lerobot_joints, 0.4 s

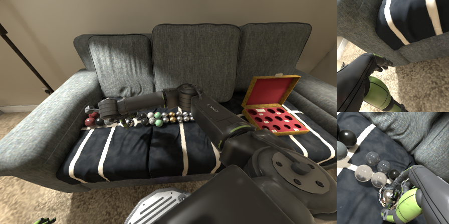R joints 81 15 -90 90 -134 100 -73, 538 -50 108, 0 -1 -100, 83 -56 0, 33, tips 15 13 124, 15 77 125, 6 45 63, -10 43 56, -22 42 51. L joints -43 29 23 135 33 -60 7, 265 350 -27, 0 0 -100, -100 0 0, 96, tips 15 12 123, 21 -106 124, 4 -106 125, -13 -107 122, -28 -104 102. Torso joints 80. Base. Head -30 45. Camera 91 -37 580, 61 -36 -71, -50 -87 0
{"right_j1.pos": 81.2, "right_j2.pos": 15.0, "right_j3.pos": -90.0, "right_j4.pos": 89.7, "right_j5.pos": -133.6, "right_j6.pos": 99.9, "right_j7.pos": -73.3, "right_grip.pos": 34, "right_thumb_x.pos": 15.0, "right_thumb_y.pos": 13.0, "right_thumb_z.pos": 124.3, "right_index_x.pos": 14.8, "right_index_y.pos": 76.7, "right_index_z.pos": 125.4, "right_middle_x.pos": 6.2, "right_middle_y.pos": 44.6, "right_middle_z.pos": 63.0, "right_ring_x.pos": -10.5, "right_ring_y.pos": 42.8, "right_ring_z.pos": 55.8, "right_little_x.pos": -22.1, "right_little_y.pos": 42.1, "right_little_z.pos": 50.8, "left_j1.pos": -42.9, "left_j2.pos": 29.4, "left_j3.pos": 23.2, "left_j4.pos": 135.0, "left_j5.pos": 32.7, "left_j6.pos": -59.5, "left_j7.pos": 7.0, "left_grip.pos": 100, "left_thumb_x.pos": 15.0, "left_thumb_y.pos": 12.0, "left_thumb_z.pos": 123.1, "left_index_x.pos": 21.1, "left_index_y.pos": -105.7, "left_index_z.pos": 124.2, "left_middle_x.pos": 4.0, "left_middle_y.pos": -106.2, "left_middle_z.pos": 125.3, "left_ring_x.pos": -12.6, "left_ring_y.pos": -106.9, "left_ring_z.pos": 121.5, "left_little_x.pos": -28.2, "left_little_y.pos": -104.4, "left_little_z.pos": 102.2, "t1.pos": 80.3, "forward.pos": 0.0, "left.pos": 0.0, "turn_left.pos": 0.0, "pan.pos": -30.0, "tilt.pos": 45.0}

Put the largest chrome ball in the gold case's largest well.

{"right_j1.pos": 81.3, "right_j2.pos": 14.8, "right_j3.pos": -90.0, "right_j4.pos": 89.6, "right_j5.pos": -133.6, "right_j6.pos": 100.0, "right_j7.pos": -73.3, "right_grip.pos": 18, "right_thumb_x.pos": 16.2, "right_thumb_y.pos": 34.6, "right_thumb_z.pos": 120.8, "right_index_x.pos": 17.3, "right_index_y.pos": 54.9, "right_index_z.pos": 120.5, "right_middle_x.pos": 6.2, "right_middle_y.pos": 44.7, "right_middle_z.pos": 63.0, "right_ring_x.pos": -10.7, "right_ring_y.pos": 43.1, "right_ring_z.pos": 55.7, "right_little_x.pos": -21.4, "right_little_y.pos": 41.2, "right_little_z.pos": 51.4, "left_j1.pos": -43.0, "left_j2.pos": 29.5, "left_j3.pos": 23.3, "left_j4.pos": 134.8, "left_j5.pos": 32.9, "left_j6.pos": -59.3, "left_j7.pos": 6.8, "left_grip.pos": 100, "left_thumb_x.pos": 15.0, "left_thumb_y.pos": 12.0, "left_thumb_z.pos": 123.1, "left_index_x.pos": 21.1, "left_index_y.pos": -105.6, "left_index_z.pos": 124.2, "left_middle_x.pos": 4.0, "left_middle_y.pos": -106.2, "left_middle_z.pos": 125.3, "left_ring_x.pos": -12.6, "left_ring_y.pos": -106.9, "left_ring_z.pos": 121.5, "left_little_x.pos": -28.2, "left_little_y.pos": -104.4, "left_little_z.pos": 102.2, "t1.pos": 80.3, "forward.pos": -47.9, "left.pos": -94.8, "turn_left.pos": -0.3, "pan.pos": -29.9, "tilt.pos": 45.0}
